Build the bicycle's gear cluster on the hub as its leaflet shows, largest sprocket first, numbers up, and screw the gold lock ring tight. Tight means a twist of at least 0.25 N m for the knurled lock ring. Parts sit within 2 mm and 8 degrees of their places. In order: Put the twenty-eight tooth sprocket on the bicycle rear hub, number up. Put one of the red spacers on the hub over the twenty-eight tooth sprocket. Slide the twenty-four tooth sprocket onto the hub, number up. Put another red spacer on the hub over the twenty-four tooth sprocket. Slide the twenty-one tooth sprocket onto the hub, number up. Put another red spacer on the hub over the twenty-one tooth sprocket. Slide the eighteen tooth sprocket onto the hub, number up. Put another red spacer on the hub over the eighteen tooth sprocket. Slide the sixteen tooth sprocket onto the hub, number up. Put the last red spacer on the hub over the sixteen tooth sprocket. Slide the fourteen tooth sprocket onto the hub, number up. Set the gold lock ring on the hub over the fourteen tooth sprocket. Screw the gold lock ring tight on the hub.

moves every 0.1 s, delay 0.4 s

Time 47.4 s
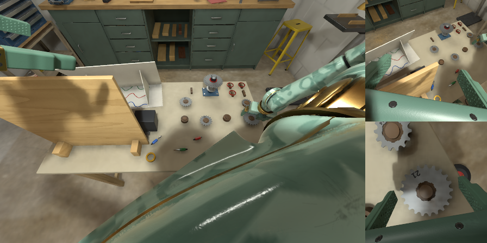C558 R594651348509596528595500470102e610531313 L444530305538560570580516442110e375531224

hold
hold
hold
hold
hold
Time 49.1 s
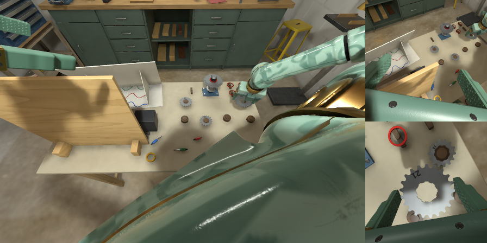C558 R578633366509596528595500470087e609528315 L444530305538560570580516442110e375531224

R467484536501500500500e477549514
R466488537501499500500e467547518
R468495535
R471500532
R477505525
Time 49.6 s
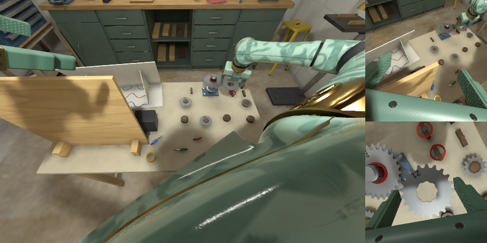C558 R561622384508596527596500471087e606547318 L444530305538560570580516442110e375531224

R484506517
R493504509
hold
hold
hold
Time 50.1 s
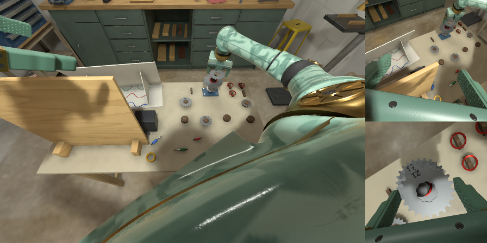C558 R547621399508596527596500472087e587566328 L444531305538560570580516442110e375531224

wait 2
R499501499
R499503498
R499504497
R499504498
R500504499
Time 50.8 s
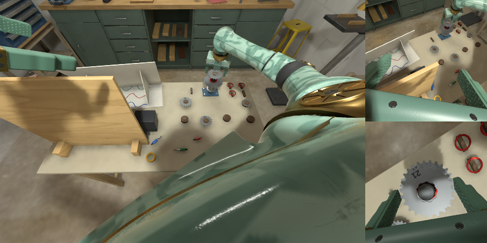C558 R545622402508596528596500472087e584567329 L444531305539560570580516442110e375531224

R500505500
R500505500
R500504499
R500504499
R500504499
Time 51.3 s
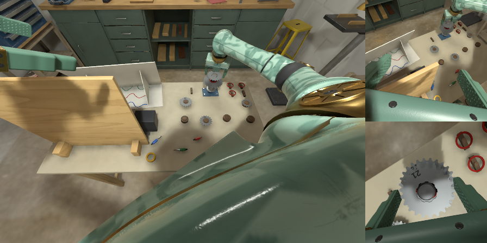C558 R544624401508596528596500472087e584568328 L444531305539560570580516442110e375531224

R500505500
R501505500
R501504500
R501504500
R501505499
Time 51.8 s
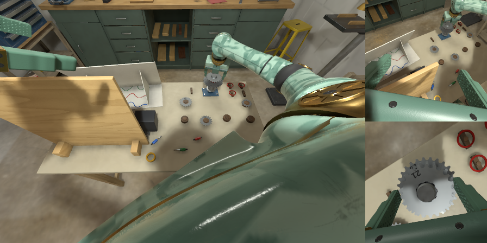C558 R544627401508596528596500472087e583569328 L444531305538560570580516442110e375531224

R501505499
R501504500
R501503500
hold
hold
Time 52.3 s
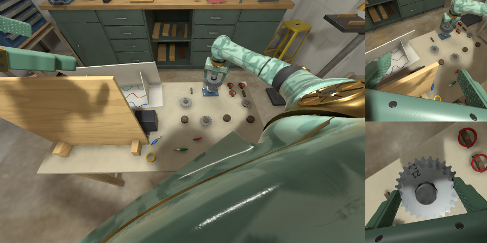C558 R544629401508596528596500472087e583570328 L444531305539560570580516442110e375531224

R501500500500501500512
hold
hold
R501491499
R503477499500500500460
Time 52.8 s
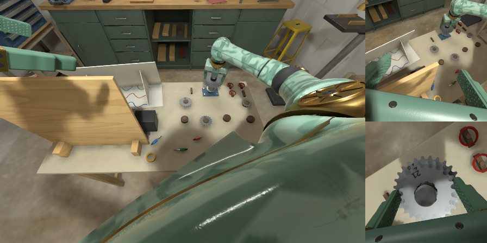C558 R544631401508596528596500472087e582571328 L444531305539560570580516442110e375531224

R513471498501500500460
R529474495501500500463
R541484493501500499500
R547493493501500499500
R547503493501500500500
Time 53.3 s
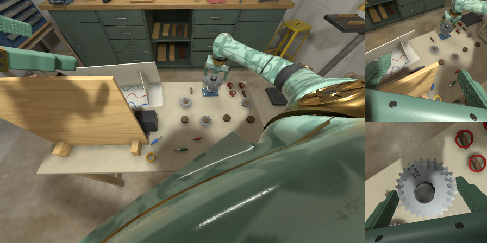C558 R545625401508596528596500471079e584569328 L444531305539560570580515442110e375531224

R546511494502500500500
R538522495
R528534496501500499500
R516540497501500499500
R507541499502500499500
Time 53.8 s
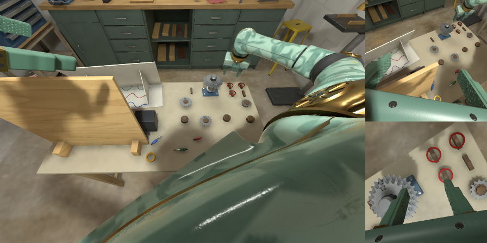C558 R567621398509595531596500471058e600557322 L444531305539560570580515442110e375531224

R502535499
R500527499
R499515500
R499506500
hold
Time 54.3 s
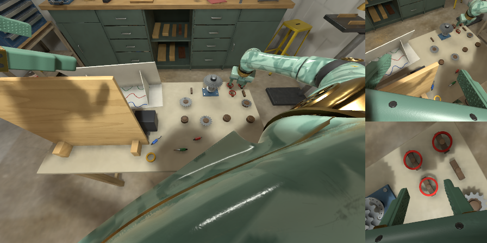C558 R578637397510594533596500471058e602558318 L444531305539560570580515442110e375531224

R500500499
hold
R500504500
R500511500
R500515500
R500514500
